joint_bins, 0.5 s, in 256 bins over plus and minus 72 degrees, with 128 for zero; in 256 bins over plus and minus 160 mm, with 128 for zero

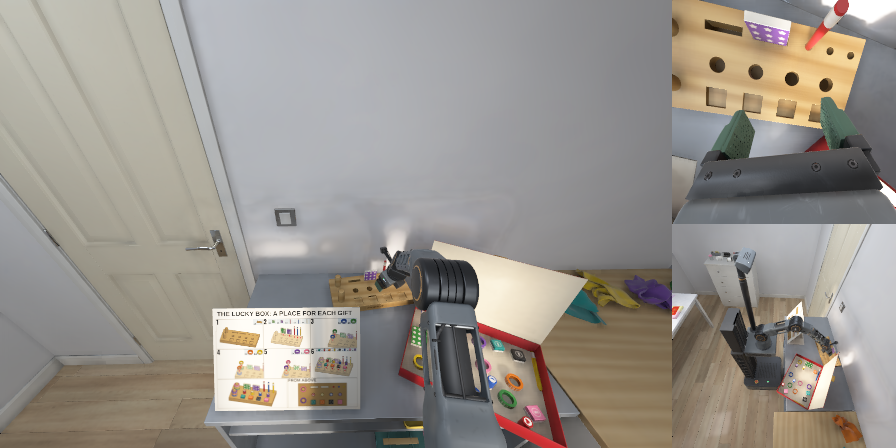R joints 6 52 80 19 26 -52, 680 -40 124, 42 10 -90, 48 -87 13, 82. Torso joints 578. Base. Camera 30 167 808, 85 1 -53, 1 -100 0

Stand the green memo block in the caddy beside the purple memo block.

141 116 153 109 142 88 233 128 128 128 128
